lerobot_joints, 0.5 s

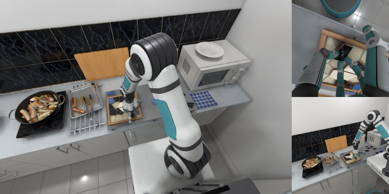R joints -22 33 121 0 27 -34, 465 166 107, -1 0 -100, 56 83 0, 22, tips 0 -19 147, 89 -28 145, 12 15 147, -11 15 147, -100 -32 140. Torso joints 861. Base. Camera 13 170 898, 57 -14 -81, -24 -97 0
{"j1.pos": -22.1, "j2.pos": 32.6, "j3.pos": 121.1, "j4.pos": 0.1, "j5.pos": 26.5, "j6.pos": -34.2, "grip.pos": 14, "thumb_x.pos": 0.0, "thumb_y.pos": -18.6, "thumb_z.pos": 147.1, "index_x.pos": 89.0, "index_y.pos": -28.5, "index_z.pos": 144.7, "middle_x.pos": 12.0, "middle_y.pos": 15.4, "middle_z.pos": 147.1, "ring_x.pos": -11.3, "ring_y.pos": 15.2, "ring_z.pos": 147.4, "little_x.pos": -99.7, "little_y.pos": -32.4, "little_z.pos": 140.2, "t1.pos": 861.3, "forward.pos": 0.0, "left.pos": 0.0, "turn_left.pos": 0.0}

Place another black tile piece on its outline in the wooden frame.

{"j1.pos": -22.1, "j2.pos": 34.2, "j3.pos": 120.6, "j4.pos": 0.1, "j5.pos": 25.4, "j6.pos": -34.0, "grip.pos": 5, "thumb_x.pos": 0.0, "thumb_y.pos": -10.0, "thumb_z.pos": 142.4, "index_x.pos": 89.1, "index_y.pos": -28.4, "index_z.pos": 144.7, "middle_x.pos": 7.6, "middle_y.pos": 9.3, "middle_z.pos": 143.0, "ring_x.pos": -6.0, "ring_y.pos": 7.9, "ring_z.pos": 143.1, "little_x.pos": -100.2, "little_y.pos": -32.6, "little_z.pos": 140.0, "t1.pos": 861.3, "forward.pos": 0.0, "left.pos": 0.1, "turn_left.pos": 0.0}
